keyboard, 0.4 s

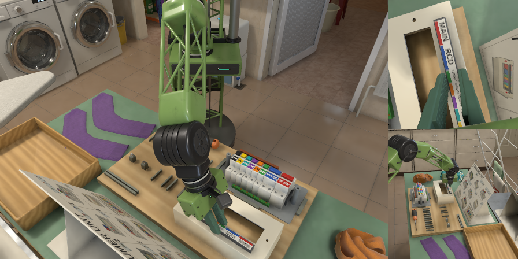R 46 623 356, 33 91 -25, -60 0 -80, 17. Base. Camera 720, -2 66 75, 100 3 0

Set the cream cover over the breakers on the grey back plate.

> r11 x17
